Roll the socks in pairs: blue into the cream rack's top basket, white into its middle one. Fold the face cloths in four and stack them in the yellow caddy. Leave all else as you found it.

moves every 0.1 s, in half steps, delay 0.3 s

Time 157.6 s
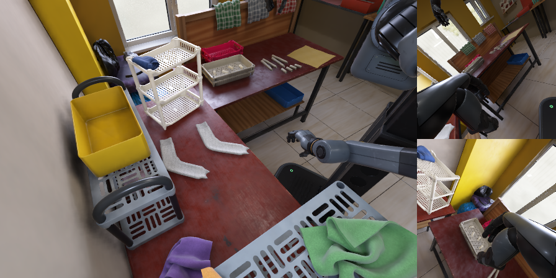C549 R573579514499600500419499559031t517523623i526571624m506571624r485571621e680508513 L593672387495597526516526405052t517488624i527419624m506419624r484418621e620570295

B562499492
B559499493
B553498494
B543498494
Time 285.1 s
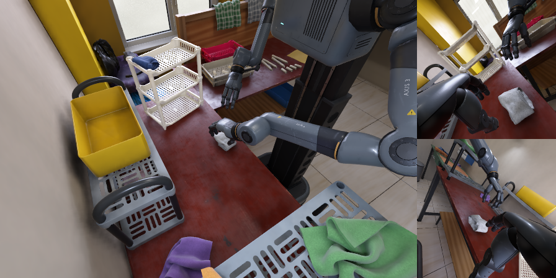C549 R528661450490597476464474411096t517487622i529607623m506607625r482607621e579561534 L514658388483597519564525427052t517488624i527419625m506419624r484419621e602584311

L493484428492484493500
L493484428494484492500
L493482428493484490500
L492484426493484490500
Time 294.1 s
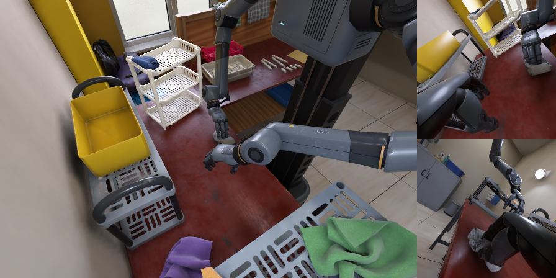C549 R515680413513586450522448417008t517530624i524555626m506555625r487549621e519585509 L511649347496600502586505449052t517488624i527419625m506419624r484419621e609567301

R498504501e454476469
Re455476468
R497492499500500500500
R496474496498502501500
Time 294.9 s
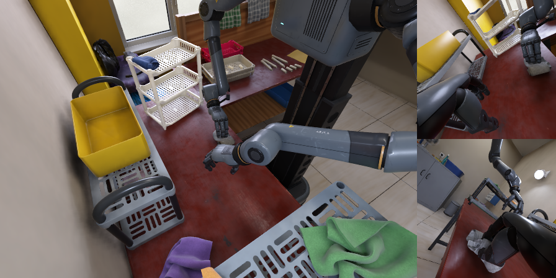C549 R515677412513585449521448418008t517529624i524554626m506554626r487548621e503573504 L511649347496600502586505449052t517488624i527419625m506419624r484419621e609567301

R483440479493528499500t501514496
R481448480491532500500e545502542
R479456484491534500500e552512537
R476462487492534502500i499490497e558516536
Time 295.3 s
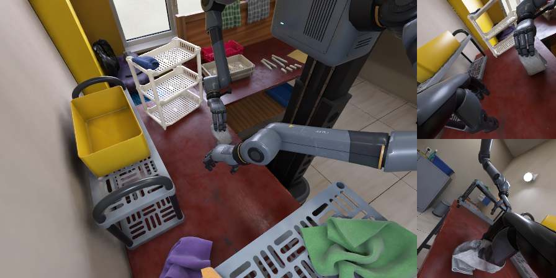C549 R512661408507583444510444418008t516529624i524553626m506554626r487548621e508569513 L511649347496600502586505449052t517488624i527419625m506419624r484419621e609567301

R477466489494536501500e564522531
R475468490494536501500e566526525
R475470490492534502500e562528516
R473474491493534504500
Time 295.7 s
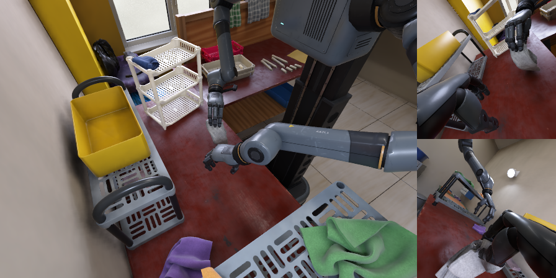C549 R507653405494579440492439421008t515529624i524553626m506554626r487548621e517571519 L511649347496600502586505449052t517488624i527419625m506419624r484419621e609567301

R472476489495534503500
R474476488495534503500
R476480487496534504500
R477482489496534504500
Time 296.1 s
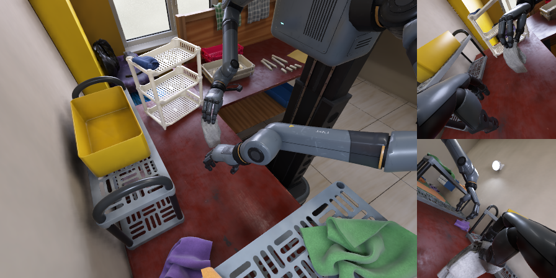C549 R501646403477576439473435429008t514528624i524552625m506554626r487548621e529576523 L511649347496600502586505449052t517488624i527419625m506419624r484419621e609567301

R482484491496534504500
R485484492496536504500
R490488494497536504500
R493490495497534504500
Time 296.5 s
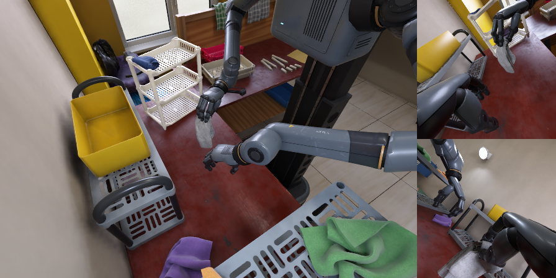C549 R494641400459573445456431442008t514528624i524551625m506554626r487548621e534582521 L511649347496600502586505449052t517488624i527419625m506419624r484419621e609567301

R493490499497534504500t504515497
R490492507497534504500
R489492514497534504500
R488492517498536505500m500493497
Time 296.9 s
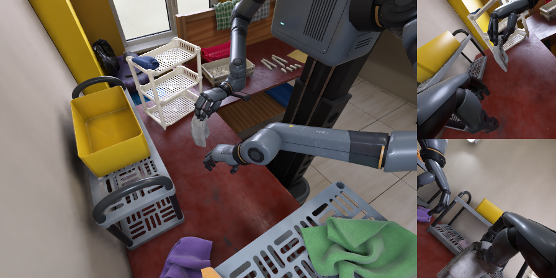C549 R491638399444570456445429457007t514528624i524551625m506554626r487548621e541591515 L511649347496600502586505449052t517488624i527419625m506419624r484419621e609567301

R488492521500536504500t504516496
R486492522500534504500
R484494526499534503500i499492497
R483496529499534503500
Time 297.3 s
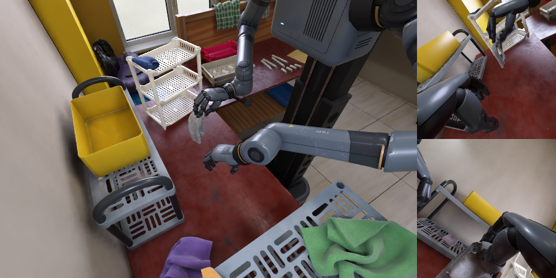C549 R489637403433568471437427473007t514528624i524551625m506553626r487548621e550597510 L511649347496600502586505449052t517488624i527419625m506419624r484419621e609567301

R484496530500536504500
R486494531500536504500
R486496531500536504500
R487498529499534503500
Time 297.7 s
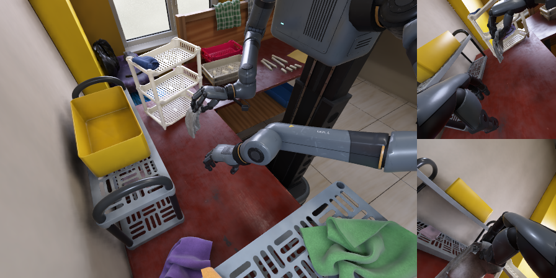C549 R485636409427567486434426488007t513528624i524551625m506553626r487548621e555600506 L511649347496600502586505449052t517488624i527419625m506419624r484419621e609567301

R489498528501534502500
R491498527502536504500
R494496528502536504500
R496498529501534502500
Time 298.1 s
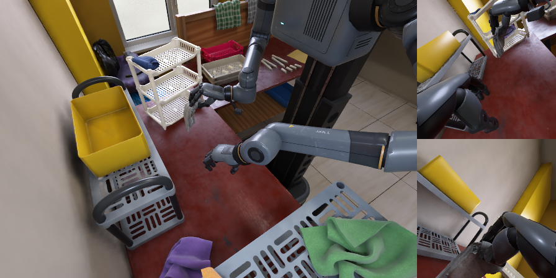C549 R482635416424565506436424506007t513528624i524551625m506553626r487548621e560604499 L511649347496600502586505449052t517488624i527419625m506419624r484419621e609567301

R500500531501534502500e507512465
R501498533501536502500e505510464
R503498534501536502500e507508465
R505498533501534502500
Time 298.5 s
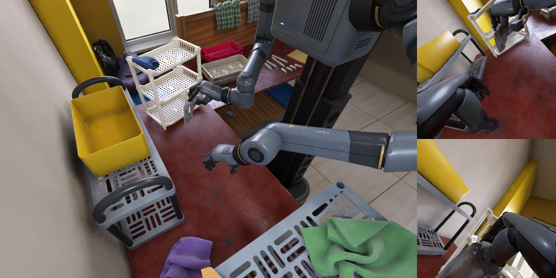C549 R481634423427563526440423521007t513528624i524551625m506553626r487548621e564607490 L511649347496600502586505449052t517488624i527419625m506419624r484419621e609567301

R503500530501528502500
R503500521501520502500
R502500513501512502500
hold
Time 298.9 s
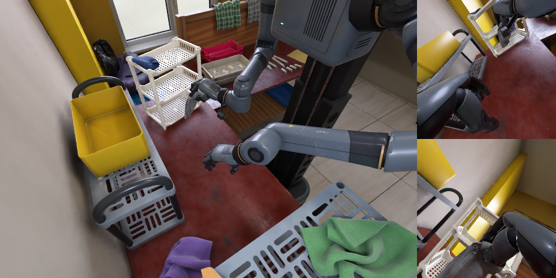C549 R481634431435562544449422535007t513528624i524551625m506553626r487548621e565609483 L511649347496600502586505449052t517488624i527419625m506419624r484419621e609567301

hold
hold
hold
hold
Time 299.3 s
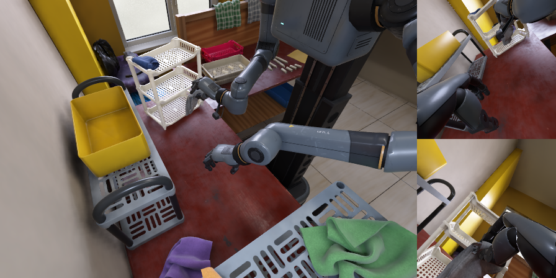C549 R482634434440561551453421540007t513528624i524551625m506553626r487548621e566610480 L511649347496600502586505449052t517488624i527419625m506419624r484419621e609567301

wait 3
R502498495499494498500 L502500499
R503498487498486496500 L504498500500498500500
R504500480497476495500 L507498501
R505498473496468496500 L507498501501496502500
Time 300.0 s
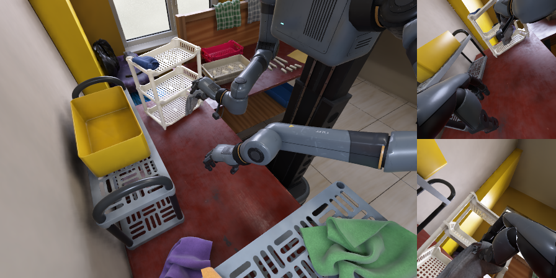C549 R482634434439562550453421540007t513528624i524551625m506553626r487548621e566609481 L511649347496600502586505449052t517488624i527419625m506419624r484419621e609567301

R505498473496466496500 L507496501501496502500
R505500475496466493500e494488546 L507496501501496502500
R503500474496466493500e490486547 L509498500501496502500
R504500476496466493500e489484546 L510498502500496500500
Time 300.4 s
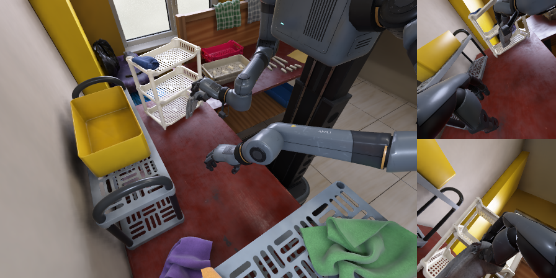C549 R483634428433565536443424531007t513528624i524551625m506553626r487548621e567608488 L513648347495600503587506452052t517488624i527419625m506419624r484419621e612568301

R503498479496466493500 L510498502500496500500
R504498480498466492500 L507498501501496502500
R502500481497466490500 L510498502501496502500
R501500484497466490500 L510500502501496502500
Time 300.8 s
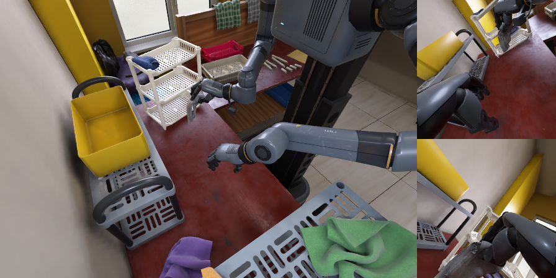C549 R483634422430569518433428516007t514528624i524551625m506553625r487548621e564604497 L515648348495600503589506454052t517488624i527419625m506419624r484419621e615568302

R503498487500466491500 L510500502501494502500
R504498489500466491500 L509500500
R502498490500466491500 L510500502500496500500
R501500493502466490500 L508498503501494502500
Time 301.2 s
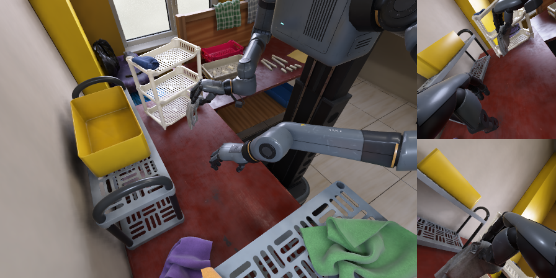C549 R484634418433574499426433499007t515528624i524551625m506552625r487548621e560599507 L516647348493600503590508457052t517488624i527419625m506419624r484419621e618569303

R501500493502466490500 L511500504501494502500
R501498493502466490500 L510500502501496502500
R501500493504466489500 L510500502501496502500
R501500493504466489500 L512500501501494502500
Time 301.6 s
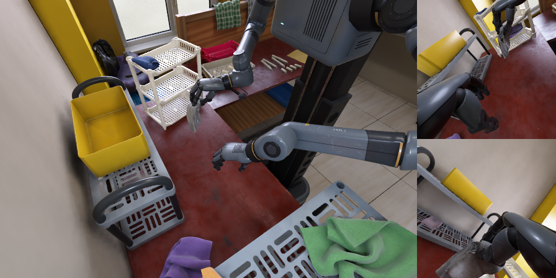C549 R485634415440578484424438479007t515528624i524551625m506552625r487548621e553591517 L518647348492600504592509461052t517488624i527419625m506419624r484419621e622571304

R502500495504466489500m500495498 L513502503501494502500
R502500495506466490500 L513500503501494502500
R500502496506466490500 L511500504500494500500
R500502496506466490500 L510500502500494500500
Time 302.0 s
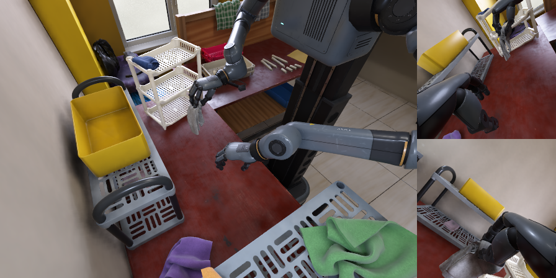C549 R486634413450582473427443461007t516528624i524551625m506552625r487547621e544584523 L520647349491599504593510464052t517488624i527419625m506419624r484419621e624571305

R499502494507466492500 L512500501501494502500
R501502493507466492500e419428493 L512500501499494503500
R502502495509466491500e398408479 L513500503499494503500
R497502499510470493500e403404470 L512500501501494502500
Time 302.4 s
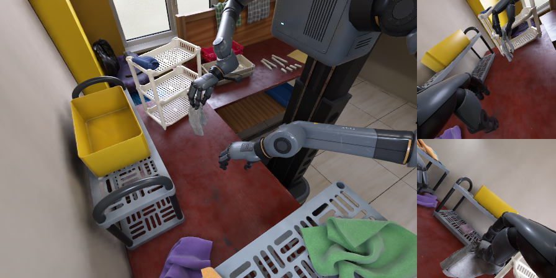C549 R487635412464587466436450441007t516528624i524551625m506552625r487547621e531572526 L523647349490599504594511468052t517488624i527419625m506419624r484419621e628573307

R495502503506482495500 L507502501
hold
hold
hold
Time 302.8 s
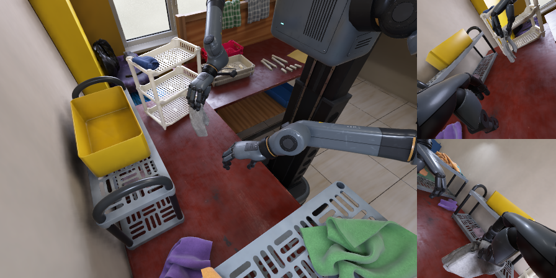C549 R487635411477591465450458424007t517528624i524551625m506551625r487547621e512555523 L525647350488599503595512472052t517488624i527419625m506419624r484419621e633574310

hold
hold
hold
R501500497505486497500e468466480 L504500500500498500500
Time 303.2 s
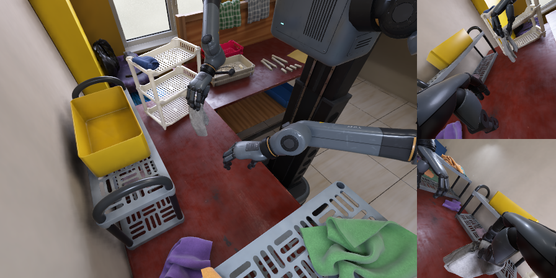C549 R487636411479591465452459422007t517528624i524551625m506551625r487547621e510552522 L526647350488599504595513472052t517488624i527419625m506419624r484419621e633574310

R501502497509472496500 L510500502501496502500
R497502499511466495500 L511500504501494502500
R498504501511466495500 L511500504501494502500
R497504504512466496500 L512500501499494503500
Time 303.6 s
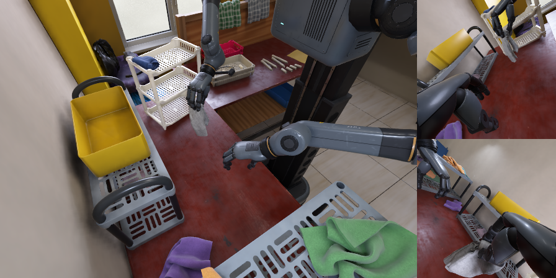C549 R487636411482592466457461418007t517528624i524551625m506551625r487547621e505546518 L526647350488599504596513473052t517488624i527419625m506419624r484419621e634575311

R498508505512466496500 L512500501
R498510505512466496500 L510500502500496500500
R497512508510466497500 L510502502501496502500
R495514509511466499500 L510502502501494502500
